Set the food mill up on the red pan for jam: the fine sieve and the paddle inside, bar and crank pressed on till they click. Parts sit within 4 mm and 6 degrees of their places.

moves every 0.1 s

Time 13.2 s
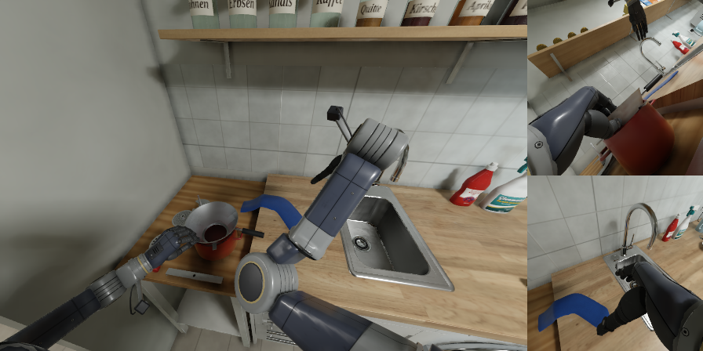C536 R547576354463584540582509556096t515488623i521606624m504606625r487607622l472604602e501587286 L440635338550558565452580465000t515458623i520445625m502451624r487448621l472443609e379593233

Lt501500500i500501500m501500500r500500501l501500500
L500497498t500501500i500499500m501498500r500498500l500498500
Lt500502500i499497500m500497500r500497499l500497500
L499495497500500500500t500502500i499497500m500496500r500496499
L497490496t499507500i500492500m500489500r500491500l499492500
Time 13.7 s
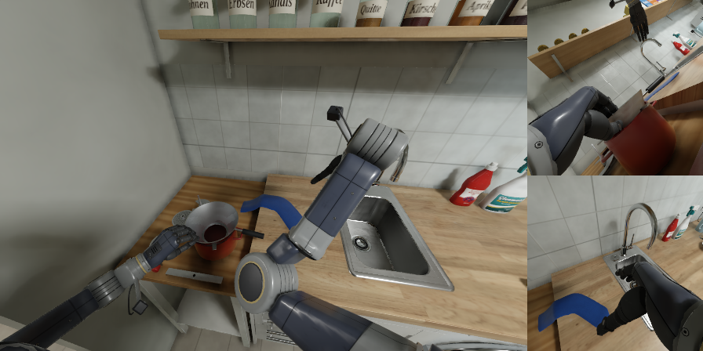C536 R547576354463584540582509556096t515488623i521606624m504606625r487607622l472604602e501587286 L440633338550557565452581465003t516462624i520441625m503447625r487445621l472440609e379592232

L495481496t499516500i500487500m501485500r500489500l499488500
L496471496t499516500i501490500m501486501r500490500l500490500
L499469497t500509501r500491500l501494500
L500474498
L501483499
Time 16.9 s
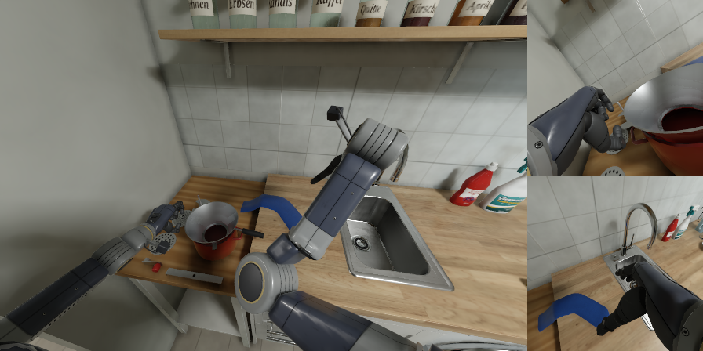C536 R547576354463584540582509556096t515488623i521606624m504606625r487607622l472604602e501587286 L422631361517582554494555417017t517476606i517431607m506457574r490460565l479461559e379594239

L489509519490484499500t500502501i499497501m500500501r500500501l500500501
L488509519490485499500
L488508520489485499500t500503501
L488509520489485499500
L488509520490484499500
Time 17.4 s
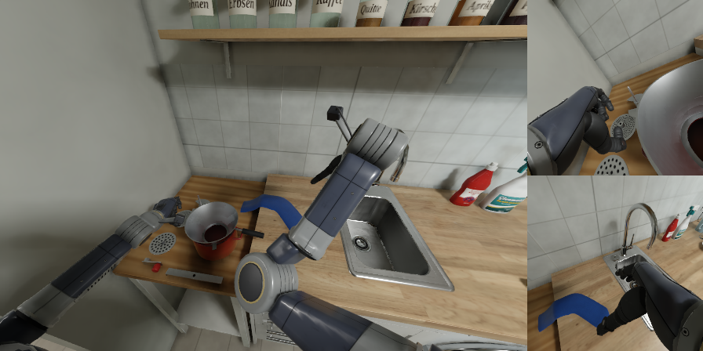C536 R547576354463584540582509556096t515488623i521606624m504606625r487607622l472604602e501587286 L415637371507592539520537409021t517478607i517429607m506457575r490460566l479461560e384601253

L488508520490484500500
L488509520489485499500
L487509521489485499500
L487510522490485499500
L488511521490485499500
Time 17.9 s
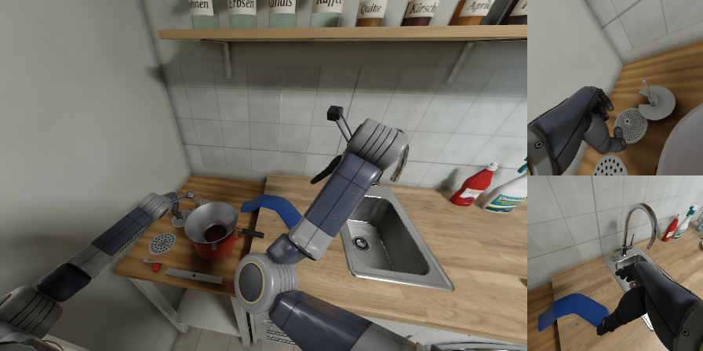C536 R547576353463584540582509556096t515488623i521606624m504606625r487607622l472604602e501587286 L407644382501598520547518413021t517478607i517429607m506457575r490460566l479461560e389599273

L487511520489485499500
L491514515489485499500
L495517510490486499500
L498516505492488500500
L500513501495491500500e514495517
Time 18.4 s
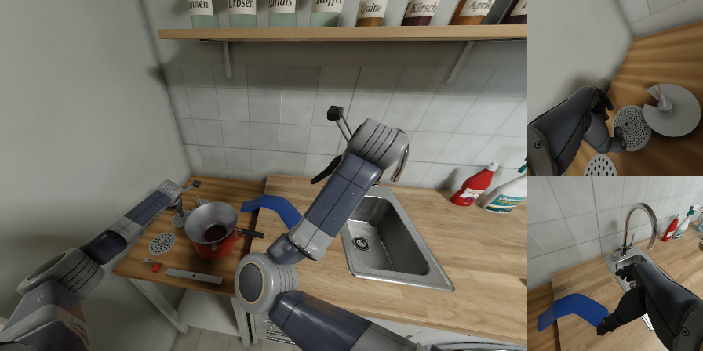C536 R547576353463584540582509556096t515488623i521606624m504606625r487607622l472604602e501587286 L403652388500600502567501426021t517478607i517429607m506457575r490460566l479461560e399595289

L501507499497495500500
L500502498
hold
hold
L503509499t500498500i500501501
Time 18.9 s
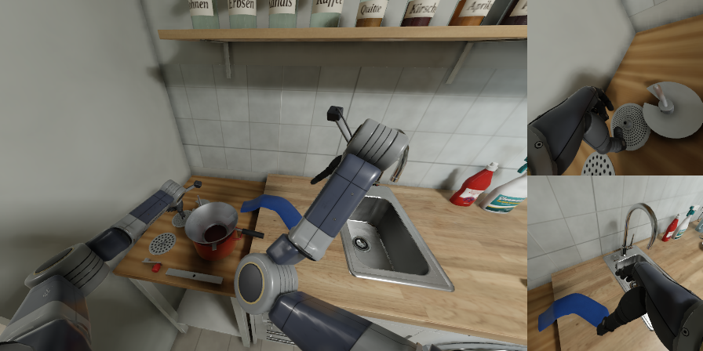C536 R547576353463584540582509556096t515488623i521606624m504606625r487607622l472604602e501587286 L403654388500600500570500428021t517478607i517429607m506457575r490460566l479461560e401595292

L504519499t501495500i501505501
L503522499i501505500
L501517499i501505500
L501511499t500498500i500506500
L501505499i500505500
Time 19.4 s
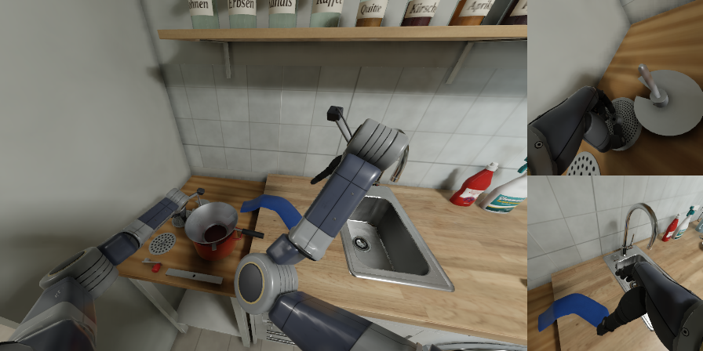C536 R547576353463584540582509556096t515488623i521606624m504606625r487607622l472604602e501587286 L404664388500600500569500428012t518473607i518436608m506457574r490460566l479461560e404599292

Lt500498500i501505500
L501500499t500497500i501506500
Lt500496500
Lt500496500i500506500
Lt500500499i500502499
Lt500498498i500504497m500500498r500500499l500500499
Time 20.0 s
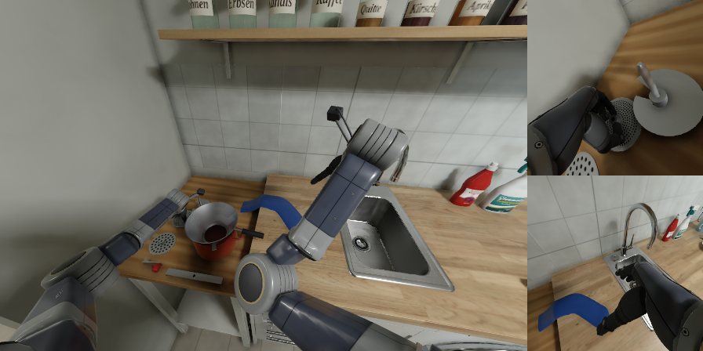C536 R547576353463584540582509556096t515488623i521606624m504606625r487607622l472604602e501587286 L404665388500600500569500428006t517470607i518441609m506457574r490460566l479461560e405599292

Lt501495497i501505496m500500497r500500497l501500497
hold
L500498498i501506497m500500497r500500497
L496498495t500498499i501505498m500500497r500500497l501500497
L492496492m500500497
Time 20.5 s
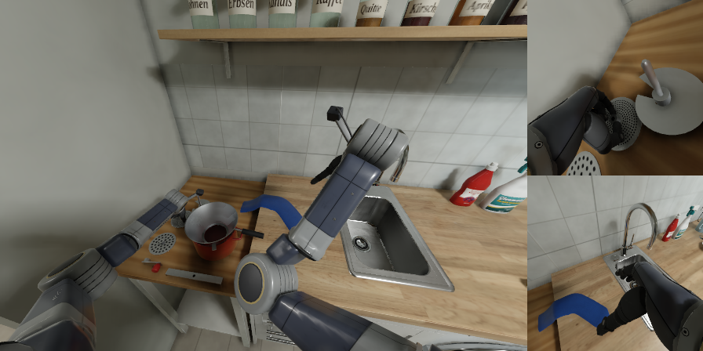C536 R547576353463584540582509556096t515488623i521606624m504606625r487607622l472604602e501587285 L402664387500600500569500428005t518469607i518440608m506457570r490460562l479461556e404599291

L493488492t499499499m500500497r500500497l500500498
L496478494501501500500r500499498l500499499
L499464497501503500500e487486497
L501454498500505501500t500497498i501506497m500499498l500499499e486480499
L504449498500506501500r499499498l500499499e487479498
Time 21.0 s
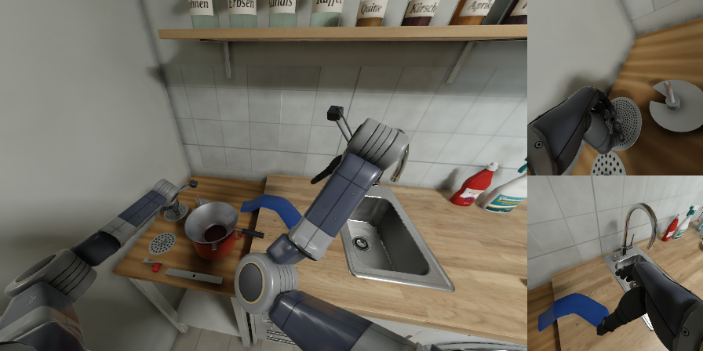C536 R547576353463584540582509556096t515488623i521606624m504606625r487607622l472604602e501587286 L401650385499600501566501425005t517469607i518441608m506457567r491459560l479460554e397594288

L508449495500506500500t500496498i501507497m500499498l500499498
L517454489500507500500t500495497i501508496m500499498
L528462483501507500500m500499498r500499498l500499498
L538473479501507500500m500500498e494494496
L543484476500506501500e497497498
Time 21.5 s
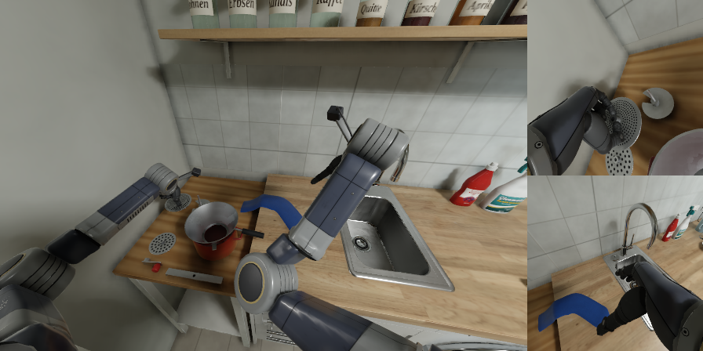C536 R547576353463584540582509556096t515488623i521606624m504606625r487607622l472604602e501587286 L412628379499600503556503418006t517469607i518441609m506455564r490458557l478458551e392588285

L546491474500506501500r500499499e501501501
L547495474500506500500e504505502
L547497474500505500500e506504505
L546498474500505500500e508503508
L544500475500506500500e509505508
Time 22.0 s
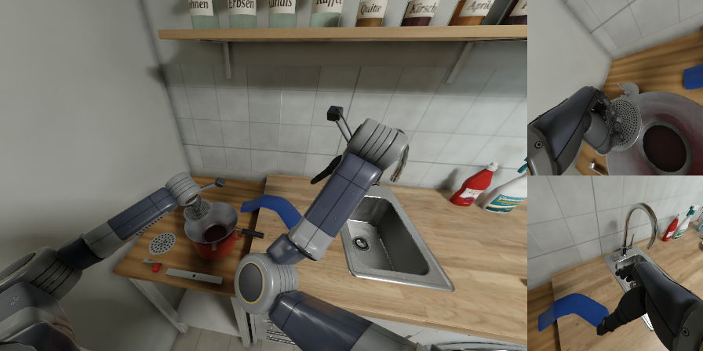C536 R547576353463584540582509556096t515488623i521606624m504606625r487607622l472604602e501587286 L436626366498600504548504412006t517469607i518441609m506455563r490457556l478458551e393589286

L541505477500506500500e510507508
L533515482500505500500e509510505
L522524487500505500500e507513500
L512528493500505500500e503513495
L504529497500503500500e501513493
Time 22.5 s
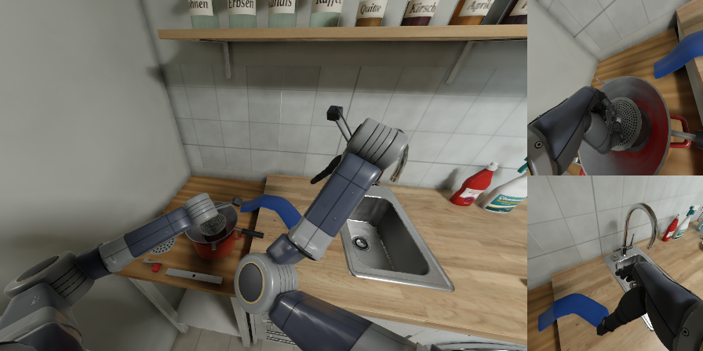C536 R547576353463584540582509556096t515488623i521606624m504606625r487607622l472604602e501587286 L451637358498600504538504408006t517469607i518441609m506455563r490457556l478458551e397595287

L500526499500502500500e501511493
L500521499501502500500t500498498i501506497e501509494
L501512499501502500500i501505498m500500501r500500501l500501501
Lt500499498m500500502r500501502
Lm500500503l501501502
